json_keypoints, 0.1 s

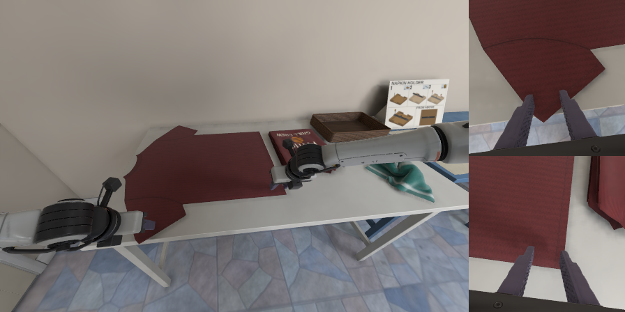R 524 -242 842, 41 -2 -91, -3 -100 0, 44. L 428 243 843, 41 -2 -91, -4 -100 0, 44. Base. Head -8 40. Camera 154 -12 1332, 76 -11 -64, -14 -99 0
{"right": {"points": [474.8, -240.4, 951.2, 525.1, -210.3, 841.8, 523.1, -274.2, 841.9]}, "left": {"points": [378.8, 245.1, 952.1, 427.0, 211.1, 842.8, 429.3, 275.2, 842.7]}, "base": [0.0, 0.0, 0.000], "head": [-0.141, 0.699]}

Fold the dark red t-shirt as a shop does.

{"right": {"points": [474.2, -241.2, 944.8, 526.0, -211.5, 836.0, 523.9, -275.4, 836.3]}, "left": {"points": [377.8, 245.5, 944.6, 427.2, 211.5, 835.8, 429.6, 275.6, 835.8]}, "head": [-0.140, 0.701]}
